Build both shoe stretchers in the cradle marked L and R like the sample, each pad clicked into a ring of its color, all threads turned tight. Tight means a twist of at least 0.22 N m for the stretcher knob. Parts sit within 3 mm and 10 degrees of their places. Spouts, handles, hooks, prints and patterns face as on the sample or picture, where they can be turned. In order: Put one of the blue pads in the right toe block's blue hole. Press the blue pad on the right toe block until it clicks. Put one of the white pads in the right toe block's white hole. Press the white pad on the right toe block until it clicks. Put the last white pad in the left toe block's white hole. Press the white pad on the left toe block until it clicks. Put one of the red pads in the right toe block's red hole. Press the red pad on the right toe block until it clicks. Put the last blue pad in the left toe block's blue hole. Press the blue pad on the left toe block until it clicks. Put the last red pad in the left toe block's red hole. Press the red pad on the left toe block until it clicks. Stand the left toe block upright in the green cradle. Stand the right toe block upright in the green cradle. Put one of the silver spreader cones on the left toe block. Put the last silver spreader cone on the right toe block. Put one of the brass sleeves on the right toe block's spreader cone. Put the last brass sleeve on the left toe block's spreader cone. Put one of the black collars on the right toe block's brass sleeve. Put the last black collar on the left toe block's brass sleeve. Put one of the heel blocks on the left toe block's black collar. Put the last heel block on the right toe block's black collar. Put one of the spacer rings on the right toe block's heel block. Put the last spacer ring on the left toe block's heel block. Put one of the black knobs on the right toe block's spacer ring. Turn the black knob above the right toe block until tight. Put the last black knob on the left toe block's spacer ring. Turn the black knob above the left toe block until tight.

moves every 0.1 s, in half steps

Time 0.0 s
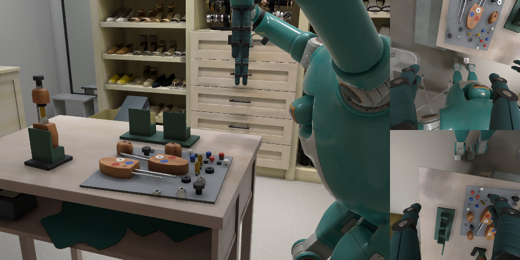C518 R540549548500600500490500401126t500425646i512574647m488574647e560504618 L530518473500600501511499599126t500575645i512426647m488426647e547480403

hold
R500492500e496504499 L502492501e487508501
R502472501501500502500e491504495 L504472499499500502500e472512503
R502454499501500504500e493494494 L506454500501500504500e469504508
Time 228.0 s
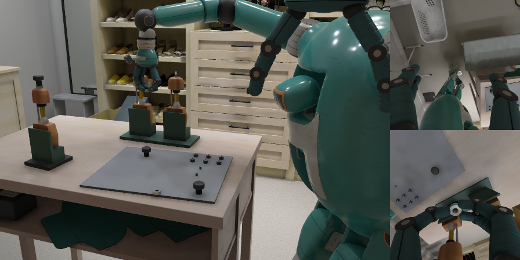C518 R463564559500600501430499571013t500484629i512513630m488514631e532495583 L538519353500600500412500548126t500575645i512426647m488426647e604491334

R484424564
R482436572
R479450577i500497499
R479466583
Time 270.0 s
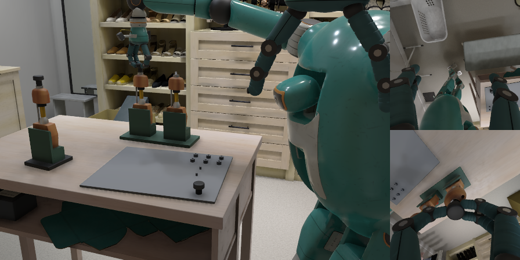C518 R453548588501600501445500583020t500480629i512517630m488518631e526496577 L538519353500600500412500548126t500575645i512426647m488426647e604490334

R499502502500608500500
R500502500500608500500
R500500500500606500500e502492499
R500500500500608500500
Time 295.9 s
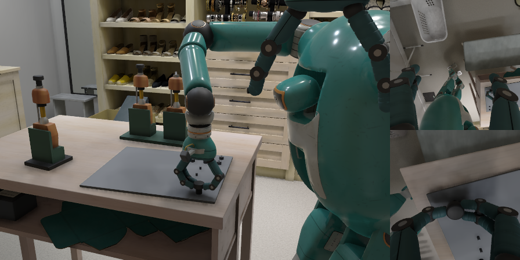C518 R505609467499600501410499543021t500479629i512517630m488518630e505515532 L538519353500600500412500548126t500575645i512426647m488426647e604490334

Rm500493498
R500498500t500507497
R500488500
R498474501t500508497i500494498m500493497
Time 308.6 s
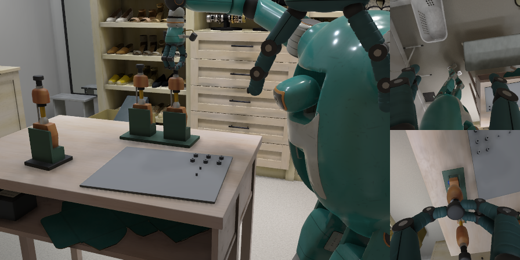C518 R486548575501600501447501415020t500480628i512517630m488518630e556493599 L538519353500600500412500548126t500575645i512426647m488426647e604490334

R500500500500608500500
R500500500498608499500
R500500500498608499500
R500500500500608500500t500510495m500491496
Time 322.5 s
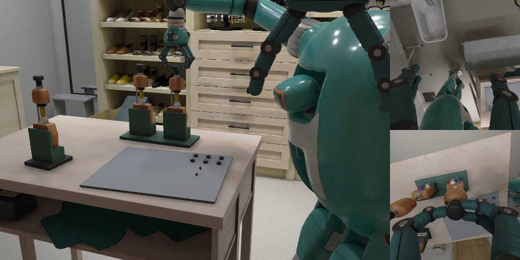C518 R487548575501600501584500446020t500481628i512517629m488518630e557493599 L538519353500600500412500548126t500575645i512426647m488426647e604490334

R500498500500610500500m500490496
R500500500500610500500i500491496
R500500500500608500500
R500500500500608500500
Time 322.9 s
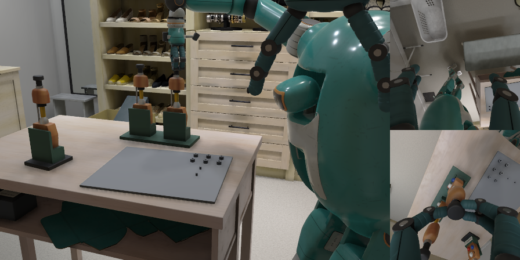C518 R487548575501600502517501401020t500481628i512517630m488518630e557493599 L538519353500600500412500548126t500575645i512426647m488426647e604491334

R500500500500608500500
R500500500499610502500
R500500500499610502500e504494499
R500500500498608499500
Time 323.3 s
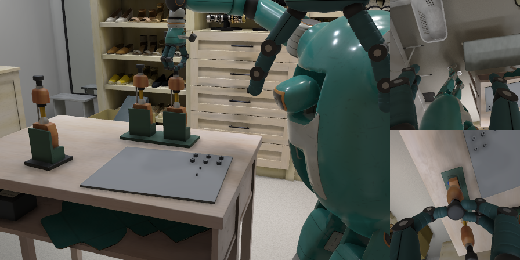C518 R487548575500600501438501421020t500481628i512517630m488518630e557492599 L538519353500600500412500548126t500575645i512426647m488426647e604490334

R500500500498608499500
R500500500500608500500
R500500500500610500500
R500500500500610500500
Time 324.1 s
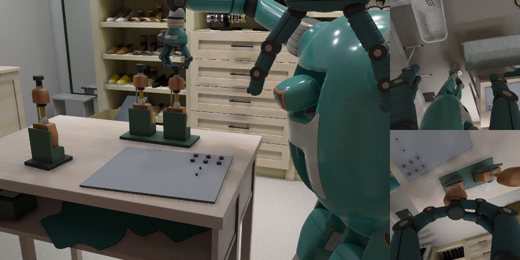C518 R487548575501600501426500567020t500481628i512517630m488518630e557492598 L538519353500600500412500548126t500575645i512426647m488426647e604490334

R500500500500610500500
R500500500500608500500
R500500500500608500500e501494496
R500500500500610500500
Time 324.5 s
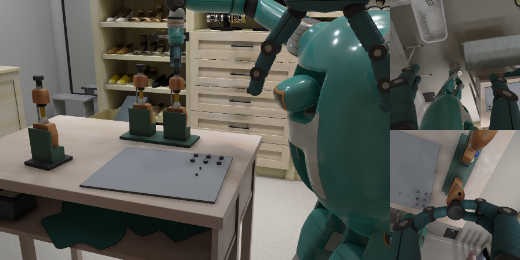C518 R487548575501600501489499599020t500481628i512517630m488518630e557491598 L538519353500600500412500548126t500575645i512426647m488426647e604490334

R500500500500608500500
R500500500500608500500
R500500500500602500500
R500500500500564500500
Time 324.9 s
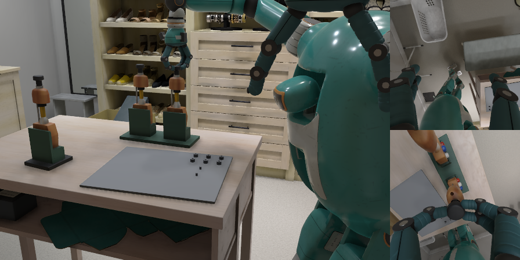C518 R487548575501600501572499569020t500481628i512517630m488518630e557491598 L538519353500600500412500548126t500575645i512426647m488426647e604491334

hold
hold
R500500500500500500500
Rt500508496i500493497m500492497
R500500500500498500500t500503499i500498499m500497499
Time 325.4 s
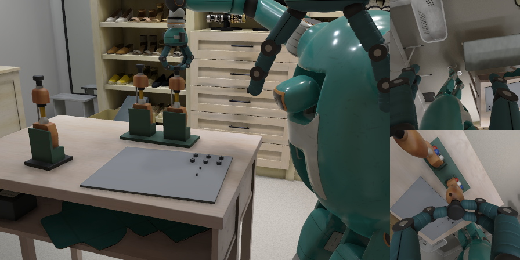C518 R487548575501600501578499562020t500481628i512517630m488518630e557492598 L538519353500600500412500548126t500575645i512426647m488426647e604491334

R500500500500496500500t500499500i500501500m500501500
Rt500498500i500502500m500502500
R500500500500492500500t500497500i500503500m500503500
R500500500500456500500t500496500i500504500m500504500
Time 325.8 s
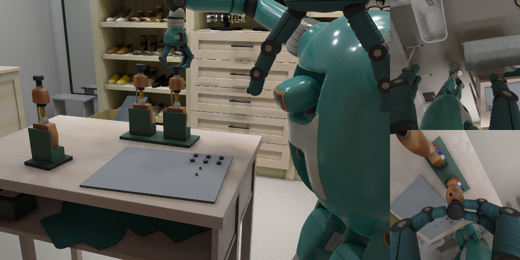C518 R487548575501600501573499569026t500478629i512520630m488521630e557492598 L538519353500600500412500548126t500575645i512426647m488426647e604491334

R500500500500416500500t500496501i500505500m500504500
R500500500500398500500e501496498
R500500500500394500500
R500500500500392500500
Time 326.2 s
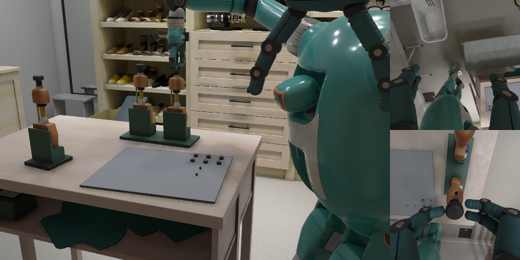C518 R487548575501600501505499600033t500474630i512524630m488524631e557491598 L538519353500600500412500548126t500575645i512426647m488426647e604490334

R500502500500392500500
R500500500500392500500
R500500500500390500500
R500500500500390500500e504496499
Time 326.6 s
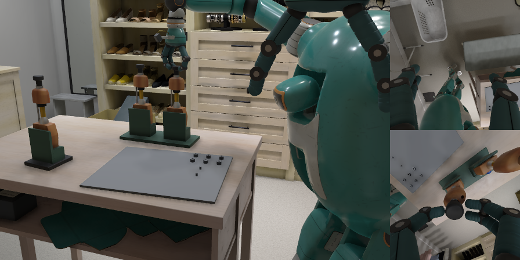C518 R487548575501600501429500571033t500474630i512524630m488524631e557492598 L538519353500600500412500548126t500575645i512426647m488426647e604490334

R500500500500392500500
R500498500499392502500
R500500500500392500500
R500500500500392500500
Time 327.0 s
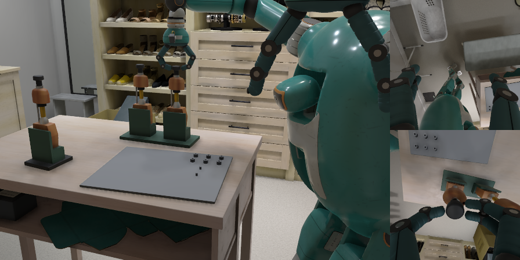C518 R487548575501600501400501496033t500474630i512524630m488524631e557492598 L538519353500600500412500548126t500575645i512426647m488426647e604490334

R500500500500392500500
R500500500502392501500
R500500500502392501500
R500500500500392500500e501494496
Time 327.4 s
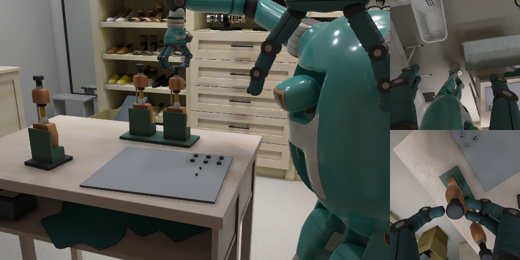C518 R487548575501600501435501424033t500474630i512524630m488524631e557493599 L538519353500600500412500548126t500575645i512426647m488426647e604490334

R500500500500390500500
R500498500500392500500
R502500501500392500500
R500500500500392500500
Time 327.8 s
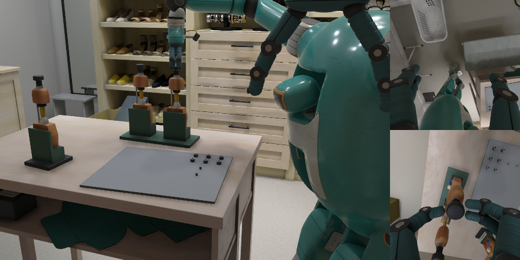C518 R487548575501600501512501401033t500474630i512524630m488524631e557492599 L538519353500600500412500548126t500575645i512426647m488426647e604490334

R500500500500392500500
R500502500502392501500
R500502500502390501500
R500500500500392500500e501496498
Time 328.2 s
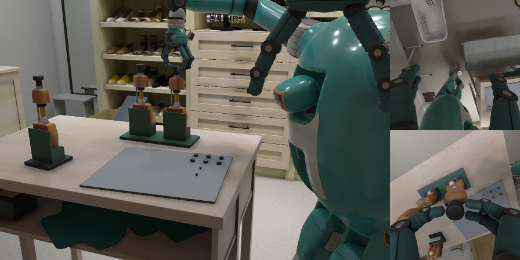C518 R487548575501600501581500441033t500474630i512524630m488524631e557493599 L538519353500600500412500548126t500575645i512426647m488426647e604490334

R500500500500392500500
R500498500500392500500
R500502500500398500500
R500500500500436500500
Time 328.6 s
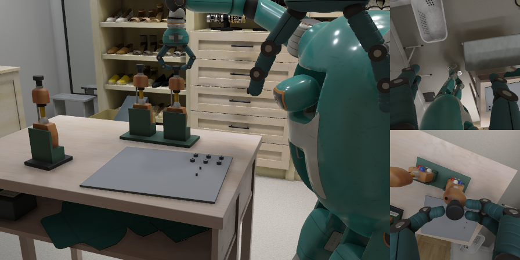C518 R487548575501600501599499513033t500474630i512524630m488524631e557493599 L538519353500600500412500548126t500575645i512426647m488426647e604490334

hold
hold
hold
R498500501500502500500t500507500i500496501m500495500
R498500501500504500500
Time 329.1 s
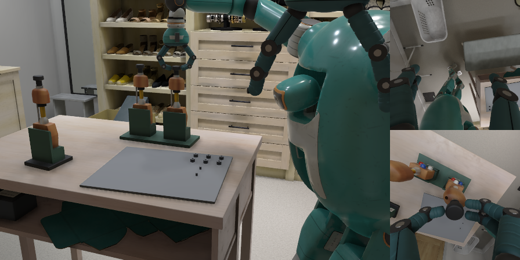C518 R487548575501600501599499516031t500475630i512524630m488524631e557493599 L538519353500600500412500548126t500575645i512426647m488426647e604490334

Ri500495500m500495500
Rt500498500i500495500m500498500
Ri500495500m500500499
R500500500500508500500i500495500
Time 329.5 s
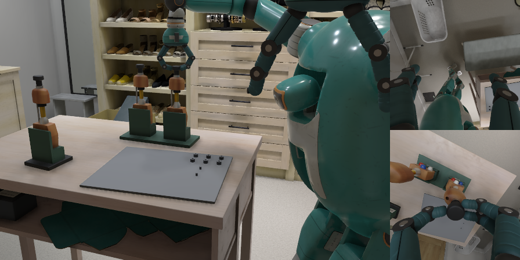C518 R487548575501600501599499515025t500478630i512518631m488520631e557493599 L538519353500600500412500548126t500575645i512426647m488426647e604490334

R500500500500544500500t500501499i500500499m500499500
R500500500500582500500t500507496i500496497m500494498
R500500500500602500500t500511495i500493496m500491497
R500500500500606500500t500514493i500490495m500488495e501494496
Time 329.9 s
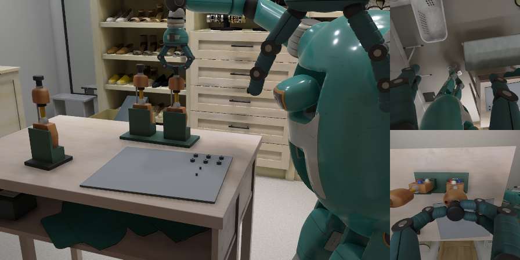C518 R487548576501600501593500463021t500480628i512516629m488519630e557493599 L538519353500600500412500548126t500575645i512426647m488426647e604490334

R500500500500608500500i500490495m500488494
R501500498500608500500t500514492i500489494m500487493
R500500500500608500500t500515491i500488494m500486493
R500500500500610500500t500516490i500487493m500485492
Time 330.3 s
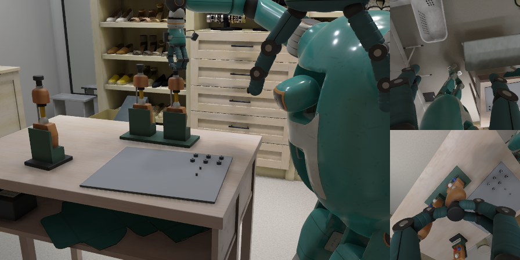C518 R487548575501600501546501411019t500481628i512515629m488519630e557493599 L538519353500600500412500548126t500575645i512426647m488426647e604490334

R500500500500610500500
R500500500500608500500t500518490i500486493m500482492
R500500500500608500500e501496498
R500500500500608500500
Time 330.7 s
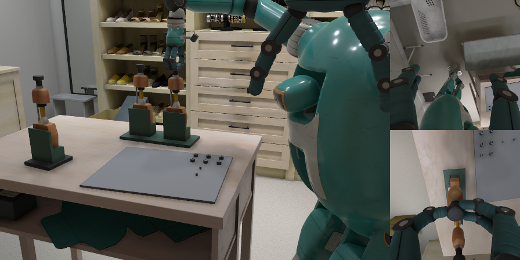C518 R487548575501600501466501406018t500481628i512514629m488519630e557492599 L538519353500600500412500548126t500575645i512426647m488426647e604490334

R500500500500608500500
R500500500498610499500
R500500500498610499500
R500500500500608500500e502496499
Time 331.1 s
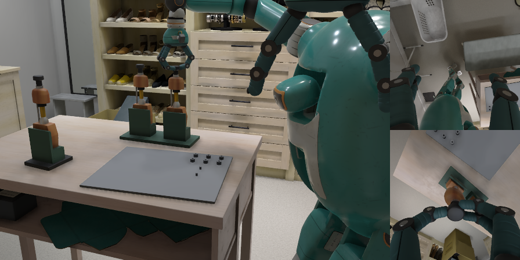C518 R487548575501600501404501472018t500481628i512514629m488518630e557493599 L538519353500600500412500548126t500575645i512426647m488426647e604490334

R500500500500608500500
R500500500500608500500
R500500500500608500500
R500500500500610500500m500482490
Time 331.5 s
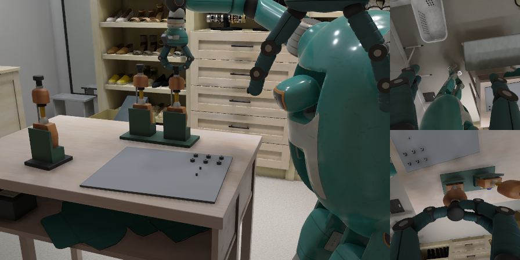C518 R487548575501600501414500551018t500481628i512514629m488518630e557492599 L538519353500600500412500548126t500575645i512426647m488426647e604490334

R500500500500608500500e502496499
R500500500500608500500
R500500500498610499500
R500500500498610499500
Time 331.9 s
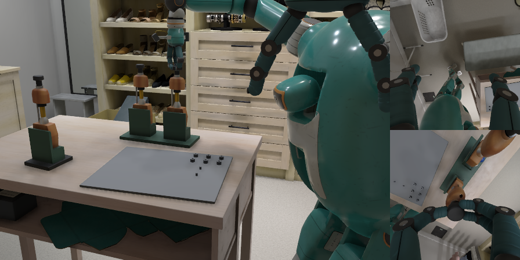C518 R487548575501600501479499598018t500481628i512514629m488518630e557492598 L538519353500600500412500548126t500575645i512426647m488426647e604490334

R500500500500608500500
R500500500500608500500
R500500500500608500500e505492497
R500500500500602500500
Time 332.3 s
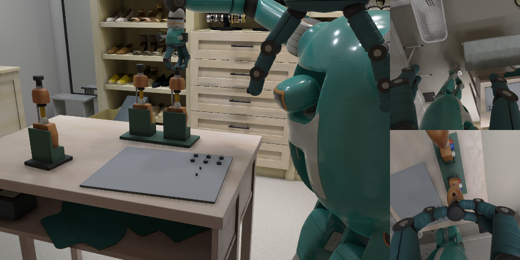C518 R487549576501600501558499582018t500481628i512514629m488518630e557491598 L538519353500600500412500548126t500575645i512426647m488426647e604490334

R500500500500562500500
R500500500500522500500
hold
hold
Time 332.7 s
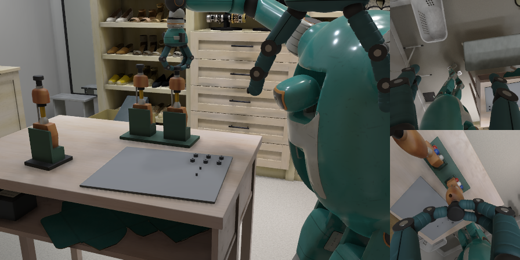C518 R487549575501600501578499562018t500481629i512514629m488518630e557491598 L538519353500600500412500548126t500575645i512426647m488426647e604490334

R500500500500496500500t500514493i500489496m500486493
Rt500505498i500496499m500495498
R500500500500496500500t500499500i500501500m500501500
R500500500500492500500t500498499i500502499m500502500
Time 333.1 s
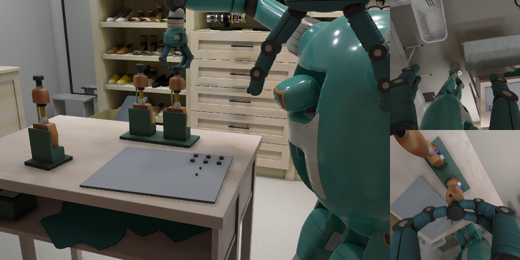C518 R487548575501600501577499564020t500480629i512515630m488519630e557491598 L538519353500600500412500548126t500575645i512426647m488426647e604490334

R500500500500460500500t500497499i500503499m500503500
R500500500500426500500t500496500i500504500m500504500
R500500500500408500500t500495500i500508500m500505500
R500500500500402500500t500497501i500507501m500503500
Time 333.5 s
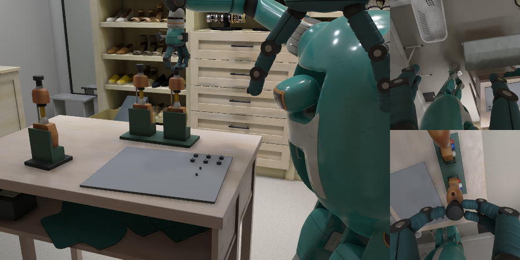C518 R487548575501600501539499592029t500475629i512520630m488523631e557491598 L538519353500600500412500548126t500575645i512426647m488426647e604490334

R500500500500402500500
R500502500500402500500
R500500500499402502500
R500500500499402502500e502496499
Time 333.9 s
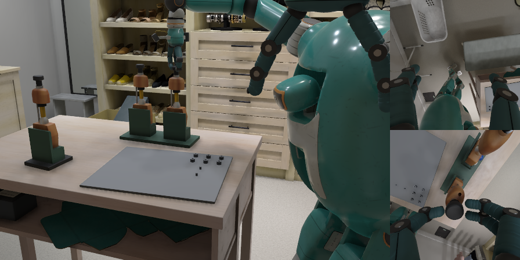C518 R487549575501600501466499594034t500474629i512524631m488525631e557492599 L538519353500600500412500548126t500575645i512426647m488426647e604490334

R500500500502402501500
R500500500502402501500
R500502500500402500500
R500498500500402500500
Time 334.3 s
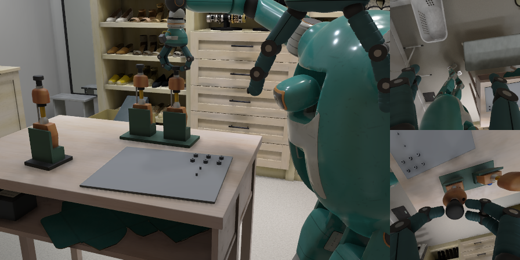C518 R486549575500600501411500545034t500474629i512524631m488525631e557492599 L538519353500600500412500548126t500575645i512426647m488426647e604490334

R500500500500402500500
R500500500500400500500
R500500500500400500500e499498498
R500500500500408500500
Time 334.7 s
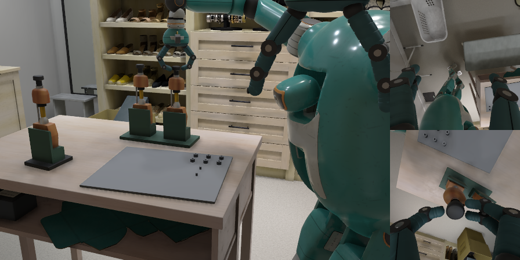C518 R487549575501600501404501472034t500474629i512524631m488525631e557492599 L538519353500600500412500548126t500575645i512426647m488426647e604490334

R500500500500444500500
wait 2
R500500500500500500500
hold
Rt500506500i500496500m500496500
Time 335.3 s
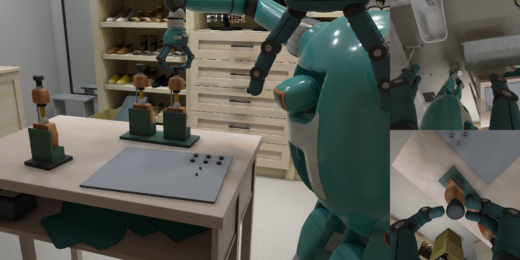C518 R487549575501600501414501449034t500474629i512524631m488525631e557492599 L538519353500600500412500548126t500575645i512426647m488426647e604490334

R500500500500502500500t500507500i500495500m500495500
R501500498500504500500i500495500m500495500
R501500498500504500500t500501500i500495500m500495500
Rt500497500i500499500m500495500
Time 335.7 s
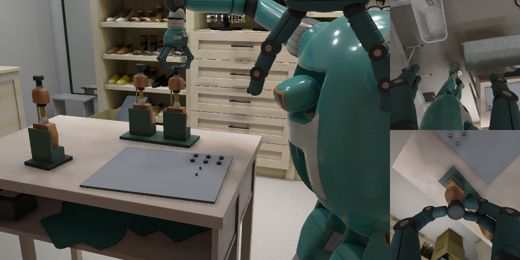C518 R487549575501600501413501451024t500479630i512520631m488520631e557492599 L538519353500600500412500548126t500575645i512426647m488426647e604490334

Rt500501499i500497499m500498499
R500500500500506500500t500510494i500492496m500493496
R500500500500542500500t500517490i500487493m500489493
R500500500500580500500t500513493i500490495m500491495
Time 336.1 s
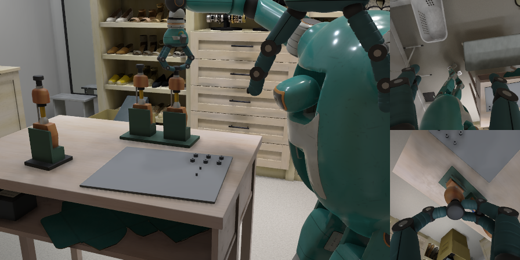C518 R487549575501600501407501463020t500480628i512518630m488517630e557492599 L538519353500600500412500548126t500575645i512426647m488426647e604490334

R500498500500598500500t500513493i500488495m500489495
R500498500500604500500
R500498500500606500500t500514493i500487495m500488495e503492497
R500498500500598500500i500487494
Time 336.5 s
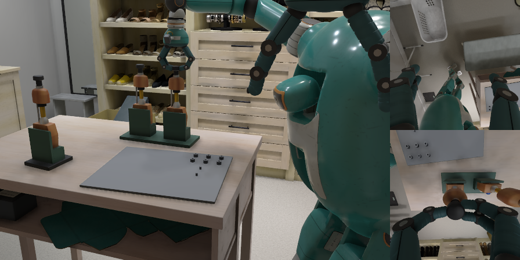C518 R487549575501600501408500538020t500481629i512517630m488517630e557492598 L538519353500600500412500548126t500575645i512426647m488426647e604490334

R500498500500560500500t500515492
R500500500500522500500i500486493m500487494
Rt500516491
Rt500518489i500484491m500485492
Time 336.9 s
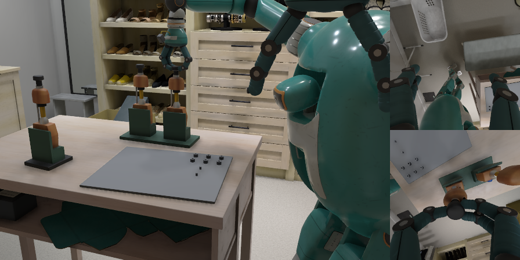C518 R487549575500600501421499562019t500481629i512517630m488517630e557491598 L538519353500600500412500548126t500575645i512426647m488426647e604490334

R500500500500504500500
R500500500500532500500
R500500500500562500500
R500500500500574500500
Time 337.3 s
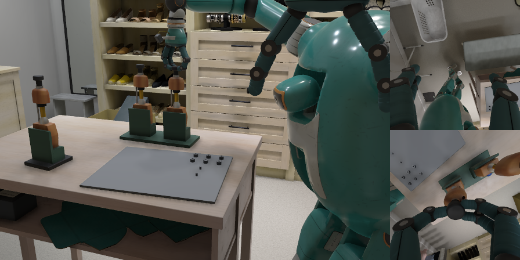C518 R487549575500600501433499574019t500481629i512517630m488517630e557492598 L538519353500600500412500548126t500575645i512426647m488426647e604490334

R500500500498576499500
R500500500498576499500
R500500500500572500500
R500500500500544500500
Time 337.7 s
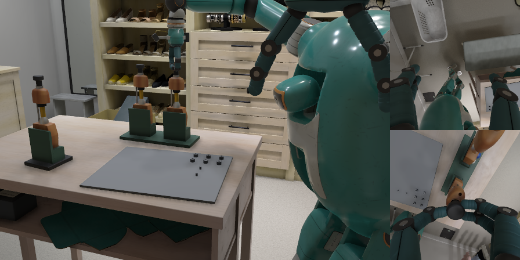C518 R487549575500600501489499599019t500481629i512517630m488517630e557492598 L538519353500600500412500548126t500575645i512426647m488426647e604490334

R500500500500516500500
hold
hold
R500500500500510500500
